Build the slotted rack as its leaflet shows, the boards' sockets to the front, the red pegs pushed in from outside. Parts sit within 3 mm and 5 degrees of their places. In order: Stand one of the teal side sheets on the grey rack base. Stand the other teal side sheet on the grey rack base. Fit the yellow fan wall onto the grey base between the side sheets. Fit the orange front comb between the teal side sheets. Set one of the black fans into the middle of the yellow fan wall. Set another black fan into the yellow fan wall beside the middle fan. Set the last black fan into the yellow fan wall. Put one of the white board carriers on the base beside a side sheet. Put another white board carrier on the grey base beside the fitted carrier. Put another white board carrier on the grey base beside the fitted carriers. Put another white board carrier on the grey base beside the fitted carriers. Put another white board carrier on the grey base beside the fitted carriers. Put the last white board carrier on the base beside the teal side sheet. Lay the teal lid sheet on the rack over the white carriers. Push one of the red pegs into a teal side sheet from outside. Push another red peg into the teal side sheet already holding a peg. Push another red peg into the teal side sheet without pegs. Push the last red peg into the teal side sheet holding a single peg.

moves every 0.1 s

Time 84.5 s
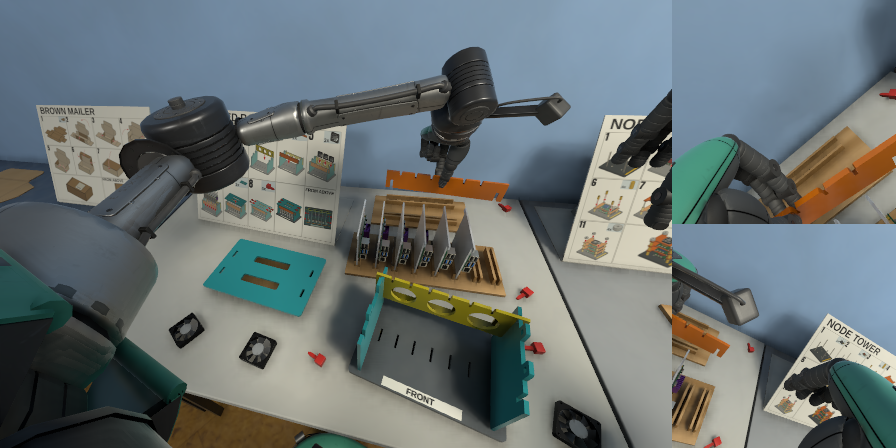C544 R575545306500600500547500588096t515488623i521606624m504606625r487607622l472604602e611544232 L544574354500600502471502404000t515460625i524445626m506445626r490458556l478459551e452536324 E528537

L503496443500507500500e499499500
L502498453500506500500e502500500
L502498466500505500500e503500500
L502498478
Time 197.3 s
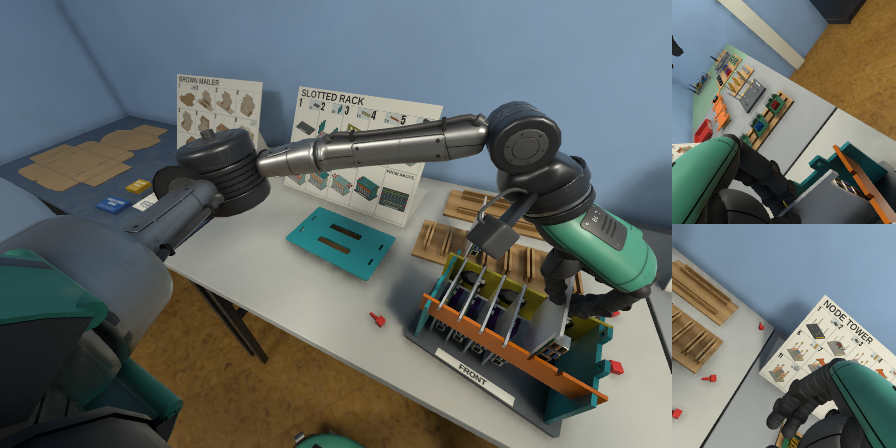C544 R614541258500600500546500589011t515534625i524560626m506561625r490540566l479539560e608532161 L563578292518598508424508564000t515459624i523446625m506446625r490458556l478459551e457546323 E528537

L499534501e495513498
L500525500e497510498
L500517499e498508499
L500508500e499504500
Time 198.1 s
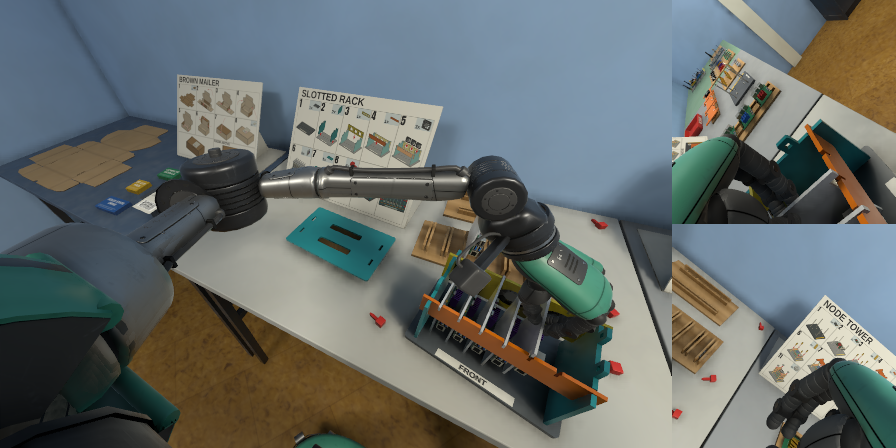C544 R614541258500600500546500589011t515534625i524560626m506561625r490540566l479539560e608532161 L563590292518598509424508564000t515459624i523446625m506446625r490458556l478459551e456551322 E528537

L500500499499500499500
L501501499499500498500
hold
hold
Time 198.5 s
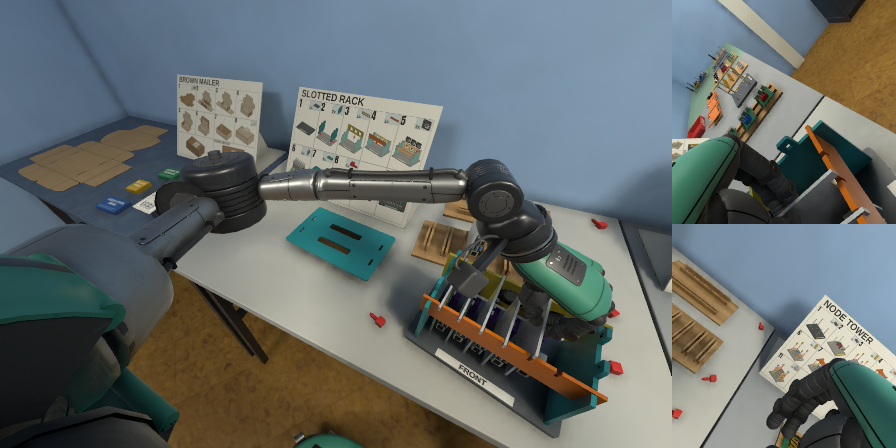C544 R614541258500600500546500589011t515534625i524560626m506561625r490540566l479539560e608532161 L563590292519598508424510564000t515459624i523446625m506446625r490458556l478459551e456552322 E528537

L499500499
L499501499
L500503500
L500504500
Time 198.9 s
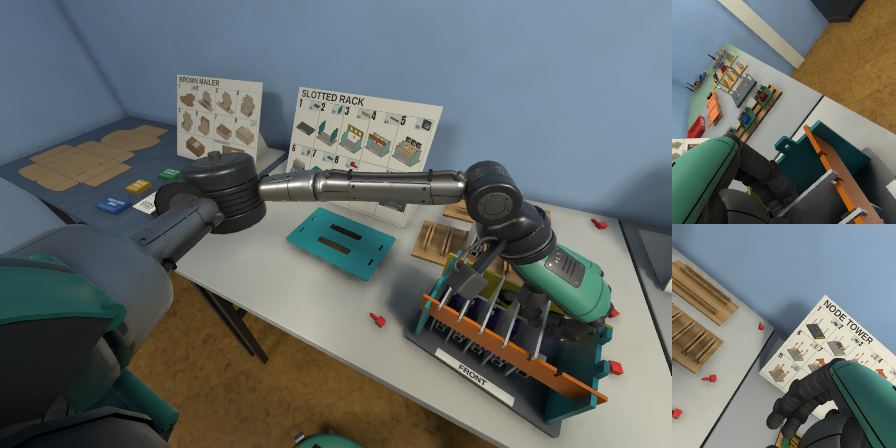C544 R614541258500600500546500589011t515534625i524560626m506561625r490540566l479539560e608532161 L563591292519598508424510564000t515459624i523446625m506446625r490458556l478459551e455552322 E528537

L500505500
L500506500
L499506500
L500499500t502486495r500499499
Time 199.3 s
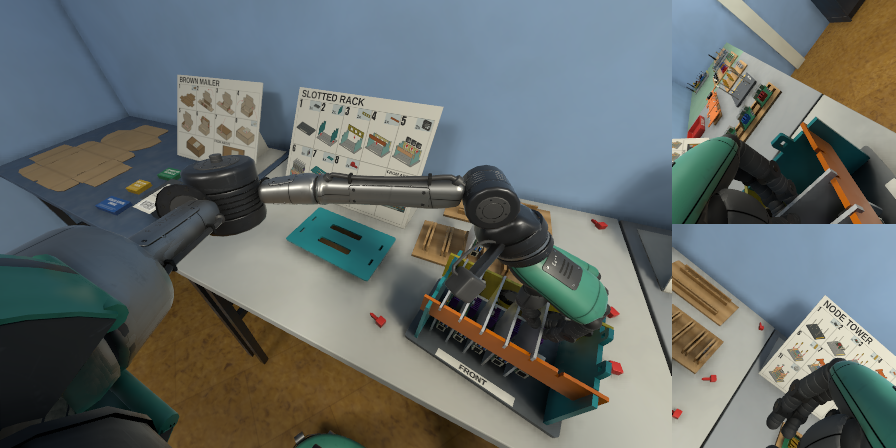C544 R614541258500600500546500589011t515534625i524560626m506561625r490540566l479539560e608532162 L563592292520598508424510564000t515459624i523446625m506446625r490458556l478459551e456553322 E528537

hold
hold
hold
hold
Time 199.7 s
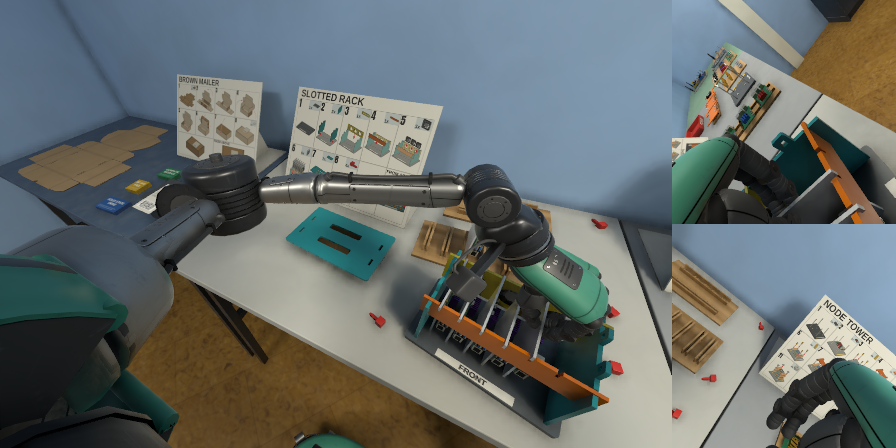C544 R614541258499600500546500589011t515534625i524560626m506561625r490540566l479539560e607532161 L563592292519598508424510564000t515459624i523446625m506446625r490457556l478459551e455553322 E528537

hold
L499500500
L499502500
L500504500
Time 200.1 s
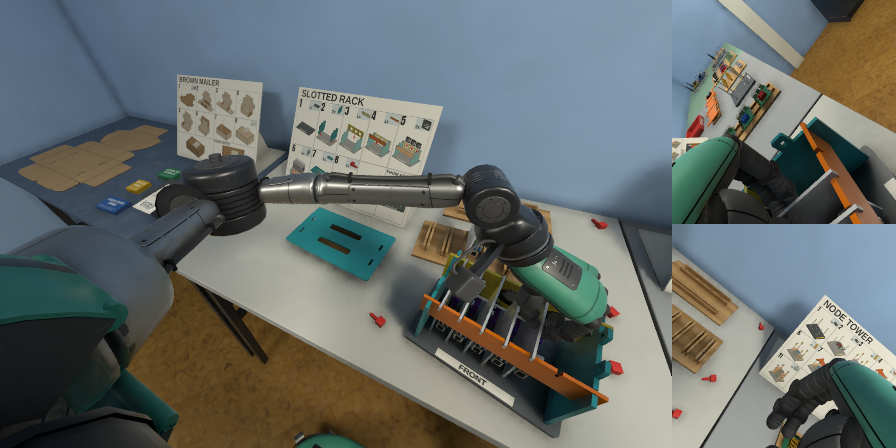C544 R614541258500600500546500589011t515534625i524560626m506561625r490540566l479539560e608532161 L563592292519598508424510564000t515459624i523446625m506446625r490457556l478459551e455553322 E528537

L500504500
hold
hold
L500500500
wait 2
Lt501489496i499506498m500506497
Lt501496499i500502499m500502499
Lt500501500i500499500m500499500
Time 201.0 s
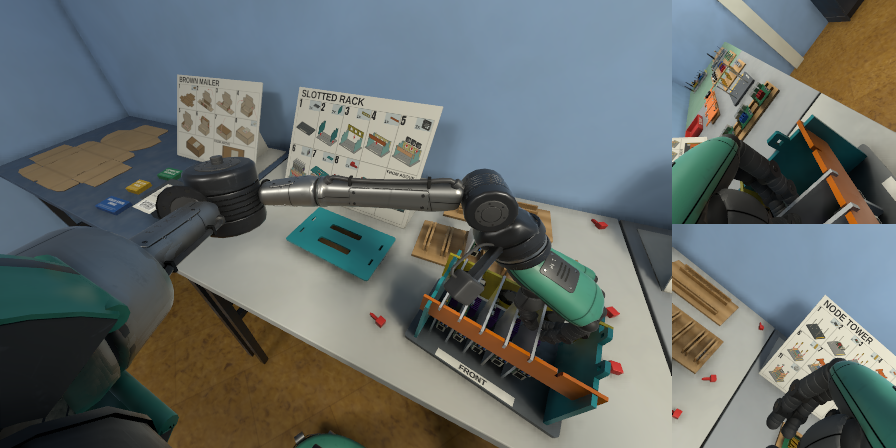C544 R614541258500600500546500589011t515534625i524560626m506561625r490540566l479539560e608532161 L563593292519598508424510564000t515460624i524446625m506446625r490457556l478459551e455554322 E528537

Lt500501500
Lt500502500i499498500m500498500
Lt500502500i500498500m500498500
Lt500505500i500496500m500496500r500500501l500500501
Lm500496500r500502504l500501503
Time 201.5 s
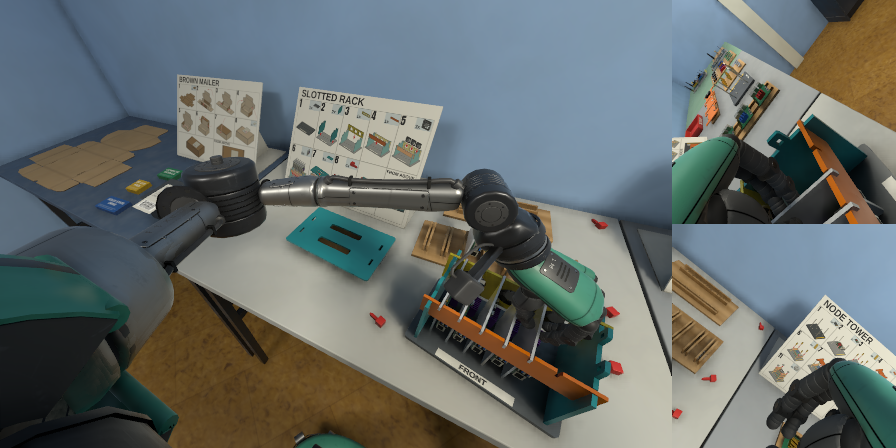C544 R614541258500600500546500589011t515534625i524560626m506561625r490540566l479539560e608532161 L563594292519598508424510564008t515464624i523442625m506442625r490457556l478459551e455554322 E528537

Lr500503505l501503504
Lr500501506l501502505
Lr500500503
Lr500500502
Lr500500502l500500502
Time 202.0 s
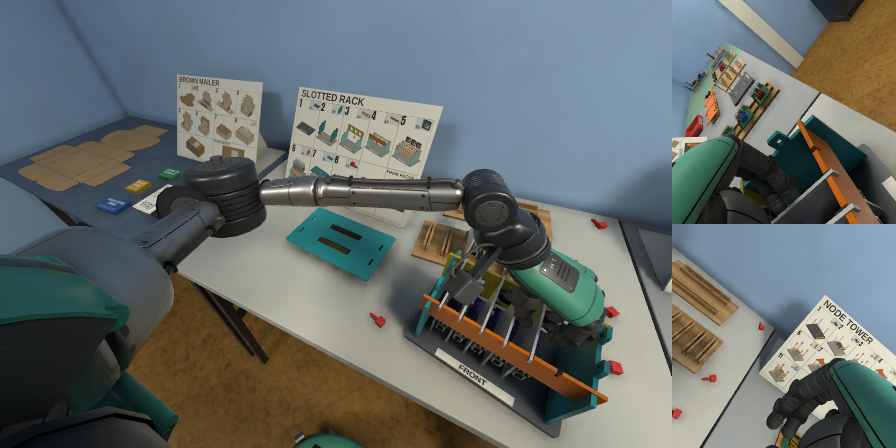C544 R614541258500600500546500589011t515534625i524560626m506561625r490540566l479539560e608532161 L563593292519598508424510564011t515466624i523440626m506440625r490460563l479461557e455554322 E528537

hold
Lr500500502l500500502
L500499500r500500502
L500491501
L500481505
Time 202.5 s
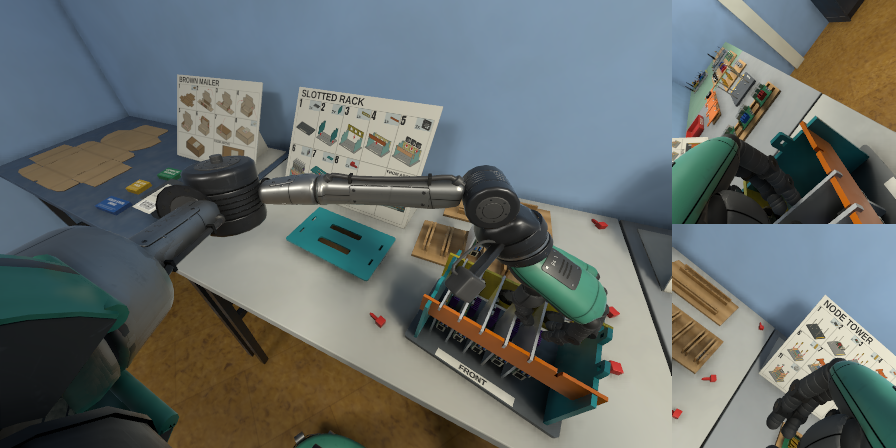C544 R614541258500600500546500589011t515534625i524560626m506561625r490540566l479539560e608532161 L563591292520598508424510564011t515466624i523440626m506440625r490459566l478461559e455553322 E528537

L501476519501498501500
L503478536501496502500
L504486550502494504500
L505495559503493504500e505489501
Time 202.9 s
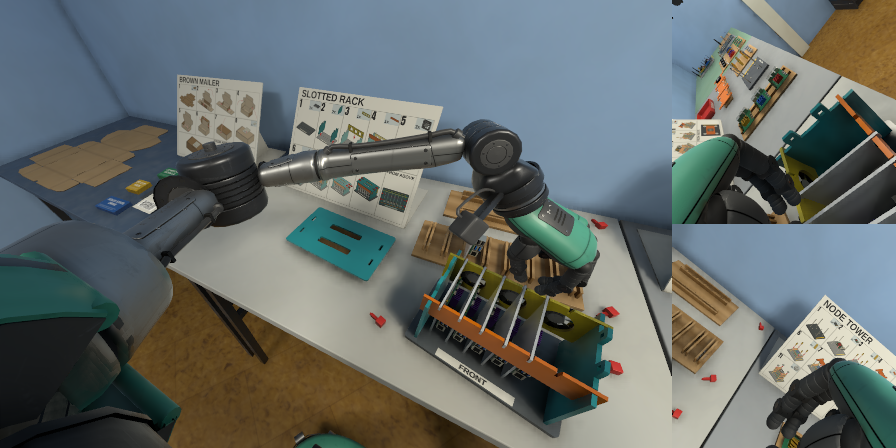C544 R614541258500600500546500589011t515534625i524560626m506561625r490540566l479539560e608532161 L564584308515598511420506559011t515466624i523440626m506440625r490459566l478461559e456549323 E528537

L505501563503493504500e508490501
L505501563503493504500
L504502560503493504500
L504500556504493503500
